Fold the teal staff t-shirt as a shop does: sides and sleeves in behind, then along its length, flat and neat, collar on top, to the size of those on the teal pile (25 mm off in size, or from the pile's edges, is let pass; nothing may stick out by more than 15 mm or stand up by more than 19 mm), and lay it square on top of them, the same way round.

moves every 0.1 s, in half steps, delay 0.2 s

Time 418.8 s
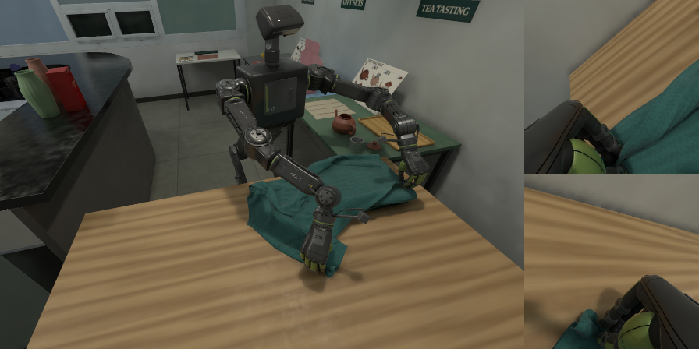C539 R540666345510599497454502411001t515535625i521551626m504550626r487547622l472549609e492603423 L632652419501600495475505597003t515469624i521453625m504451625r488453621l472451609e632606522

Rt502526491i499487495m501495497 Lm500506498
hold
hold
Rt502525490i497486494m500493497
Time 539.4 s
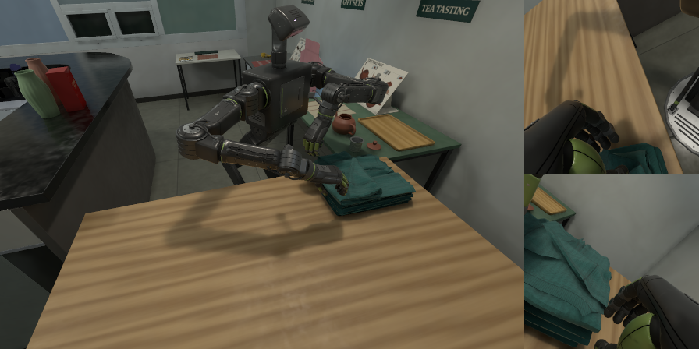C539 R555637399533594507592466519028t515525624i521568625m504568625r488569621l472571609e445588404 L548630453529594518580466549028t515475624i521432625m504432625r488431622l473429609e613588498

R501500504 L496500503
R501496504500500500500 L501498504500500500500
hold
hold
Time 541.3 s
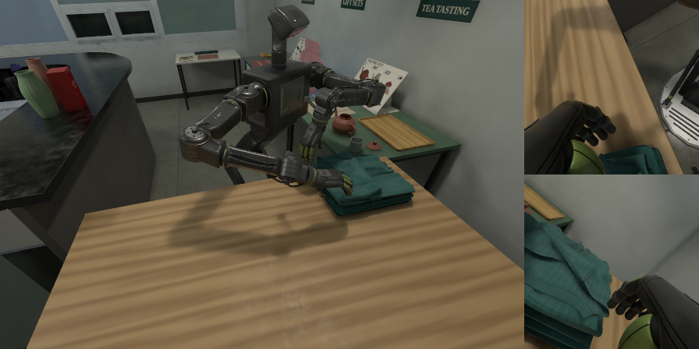C539 R558639400538592508590462520059t515510624i521584625m504584625r488584622l472586609e447590403 L547633453534592518581462544061t515491624i521415625m504415626r487416622l473412609e612589497

R526502508499500496500 L510516508501508496500
R524502508501500496500 L510516508501508496500
R521500506 L510514508502508498500
R517500505500500498500e517496493 L507512507500506498500
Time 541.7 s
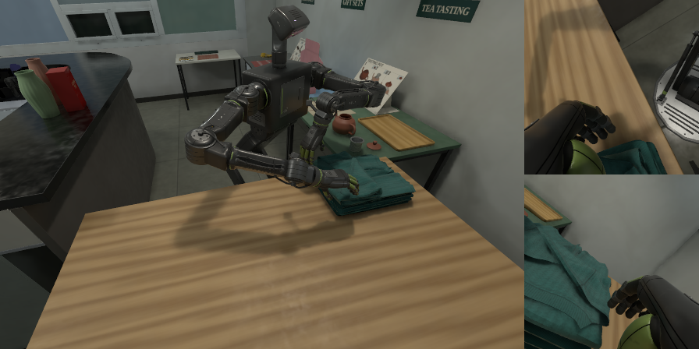C539 R564640401540591509589459520060t515509624i521584625m504584625r488585622l472586609e452591401 L549637454537591517583459539062t515492624i521415625m504415626r487415622l473412609e612591498

R513498504e511496496 L505508505500504498500e502498502
R507498503 L503502506
hold
hold
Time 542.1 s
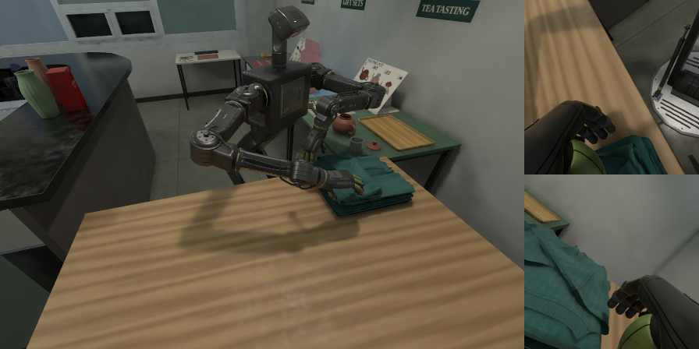C539 R568640401541591509589458520060t515509624i521584625m504584625r488585622l472586609e454591400 L551640455539591516583458535062t515492624i521415625m504415626r487415622l473412609e613591498

hold
R510496508 L511500504
R520498511 L522500508
R524500512 L528500511
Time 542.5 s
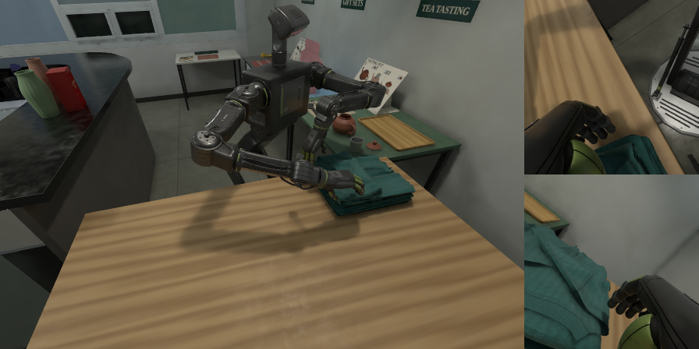C539 R568641401541591509589458520060t515509624i521584625m504584625r488585622l472586609e455591400 L551640455539591516583457535062t515492624i521415625m504415626r487415622l473412609e614591499

R522502510 L528500509
R520502509 L524500510
R520500509 L522500508
R520498509 L522500508
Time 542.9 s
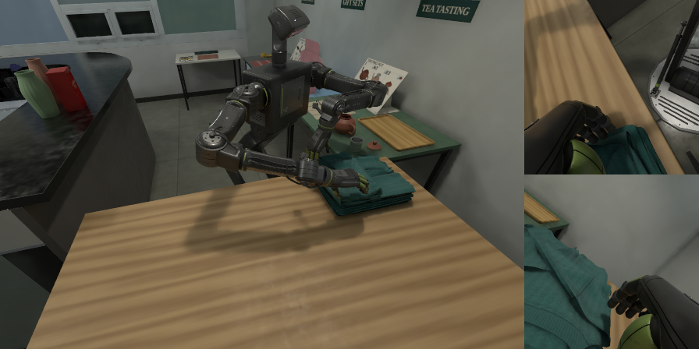C539 R573641403541591509589458520060t515509624i521584625m504584625r488585622l472586609e460591398 L557640457539591516583458535062t515492624i521415625m504415626r487415622l473412609e617592503

R518498507 L522498508
R511498506 L513498506
hold
hold
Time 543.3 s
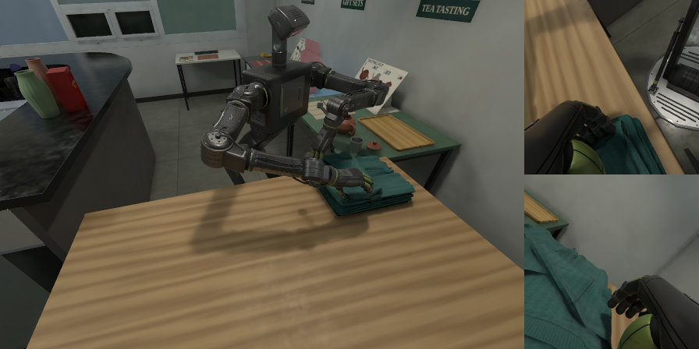C539 R577642404541591509589458520060t515509624i521584625m504584625r488585622l472586609e463591398 L562641458539591516583458535062t515492624i521415625m504415626r487415622l473412609e620592506

hold
hold
hold
hold
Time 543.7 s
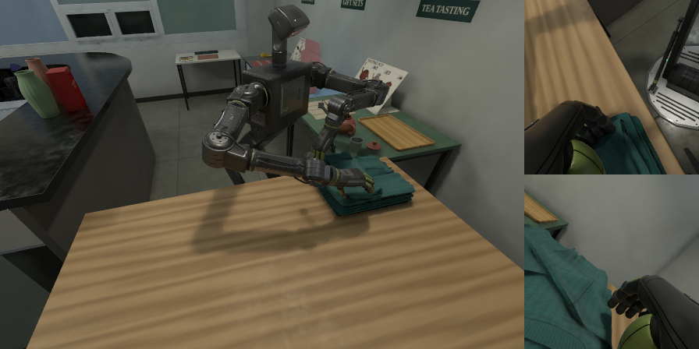C539 R577642404541591509589458520060t515509624i521584625m504584625r488585622l472586609e463591398 L562641458539591516583458535062t515492624i521415625m504415626r487415622l473412609e620592506

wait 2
R501496504 L500498502500506502500
R503496504 L500498502502510502500
R505498505 L502498500502516500500
R507500505 L502498498504524501500
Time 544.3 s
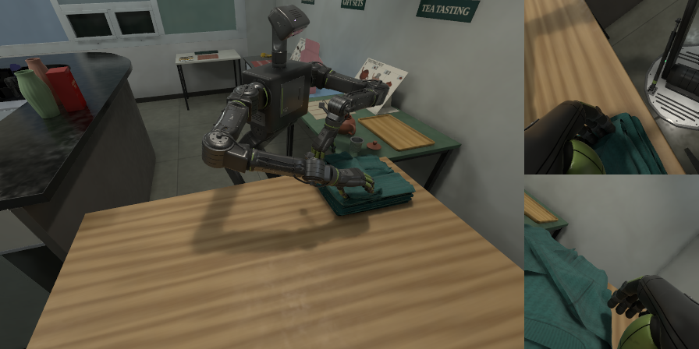C539 R577642404541591509589458520060t515509624i521584625m504584625r488585622l472586609e464591397 L562641458539591515585458532062t515492624i521415625m504415626r487415622l473412609e619593506

R507498505 L503498495504528501500
R509498504 L503498495504530501500
R509498504 L501498496506532501500
R507498505 L501498496506532499500
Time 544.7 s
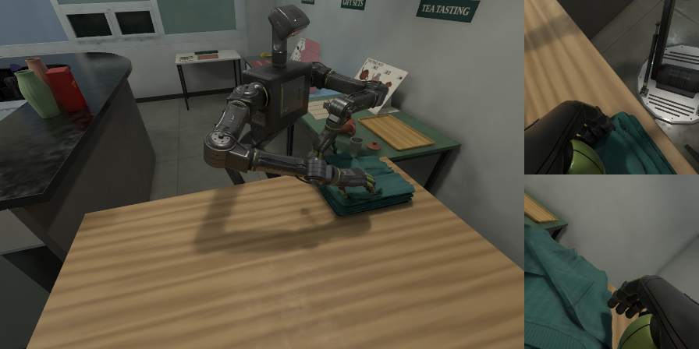C539 R579642405541591509589458520060t515509624i521584625m504584625r488585622l472586609e465591397 L562641456541591510590458512062t515492624i521415625m504415626r487415622l473412609e618593504

R507496505 L499498496504530499500
R507496505 L499498496504526499500
R505498505 L500498498502518500500
R505498503 L500498500502512500500
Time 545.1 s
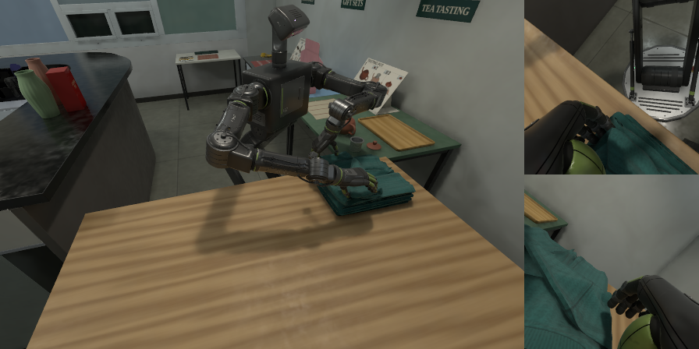C539 R580642405541591509589458520060t515509624i521584625m504584625r488585622l472586609e467591397 L563641454543590504590458490062t515492624i521415625m504415626r487415622l473412609e615593500

hold
L500498502500502500500
hold
hold
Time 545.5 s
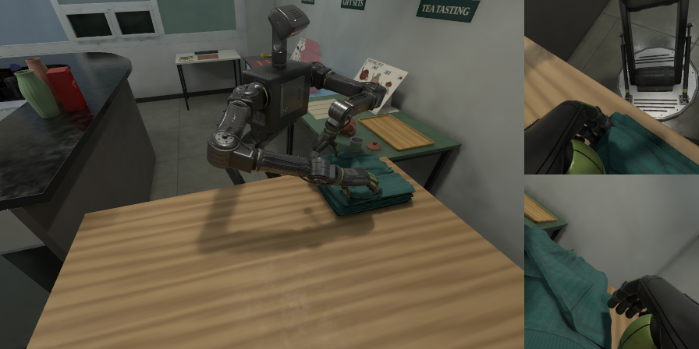C539 R581642405541591509589458520060t515509624i521584625m504584625r488585622l472586609e467591397 L563641454543590502589458484062t515492624i521415625m504415626r487415622l473412609e614593500

hold
L503498504
L505500503
L509500503
L513500502
L514500501
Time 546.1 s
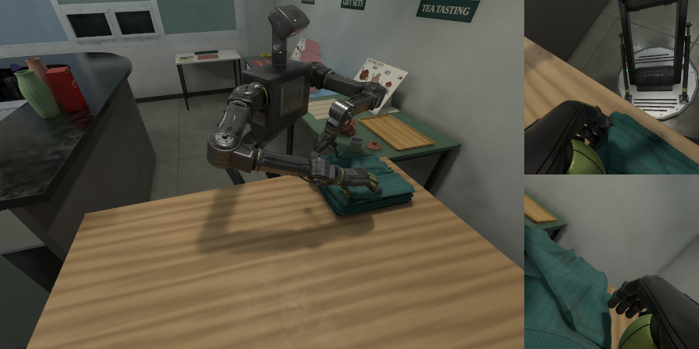C539 R581642405541591509589458520060t515509624i521584625m504584625r488585622l472586609e467591397 L564641454543590502589458484062t515492624i521415625m504415626r487415622l473412609e615593500

L514500501
L511498502
L507498503
L505498503
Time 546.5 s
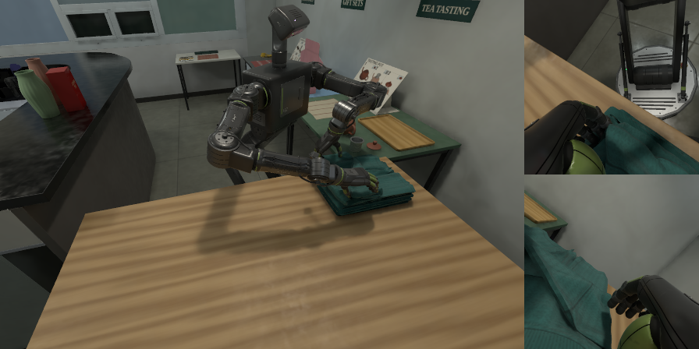C539 R581642405541591509589458520060t515509624i521584625m504584625r488585622l472586609e467591397 L566641454543590502589458484062t515492624i521415625m504415626r487415622l473412609e616593501

hold
hold
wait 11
R499496504t500505500i500496500m500496500r500497500l500495500 L496498503t500495500i500504500m500504499r500503500l500503500
R496496503t500507500i500495500m500495500r500495500l500494500 L495496505t500494500i500506500m500505499r500505500l500505500
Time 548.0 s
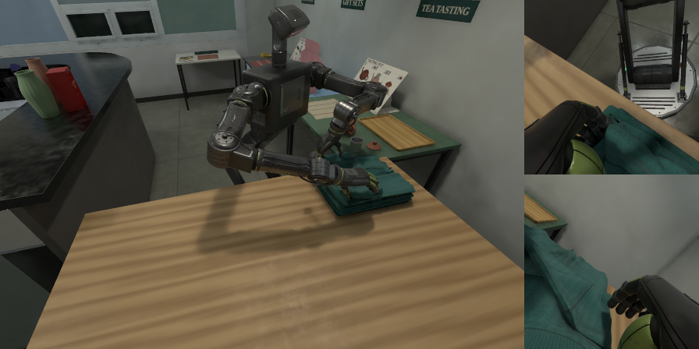C539 R581642405541591509589458520060t515509624i521584625m504584625r488585622l472586609e467591397 L567641454543590502589458484062t515492624i521415625m504415626r487415622l473412609e616593502

R494494501i500495500m500495500l500494500 L495496505t500494500m500505500
R494494503t500505500i500495500m500495500r500495500l500494500 L495496505t500496500i500505500m500505500r500505500l500504500
R494494503t500504500i500495500m500495500r500495500l500494500 L494496503t500496500i500505500m500504500r500505500l500504500
Rt500504500i500495500m500495500r500495500l500494500 L496496503t500496500i500505500m500505500r500505500l500504500
